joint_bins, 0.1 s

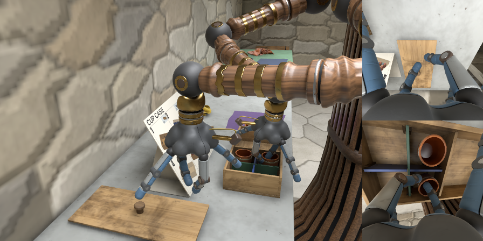R joints -18 75 -111 104 75 -86 -95, 291 207 71, 6 -22 -97, -76 -65 10, 13, tips 0 -16 179, 146 0 157, 0 16 179, -146 0 157. L joints 90 78 -101 113 75 -84 -29, 514 548 168, 0 0 -100, -59 81 0, 17, tips 0 19 179, 146 0 158, 0 -18 179, -145 0 158. Torso joints 427. Base. Camera 420 1217 624, 16 -91 -38, -99 -16 -3

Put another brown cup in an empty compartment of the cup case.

131 132 131 135 131 125 132 17 128 128 128 128 128 128 128 128 128 128 128 128 127 127 127 135 127 127 137 33 128 128 128 128 128 128 128 128 128 128 128 128 129 128 128 128
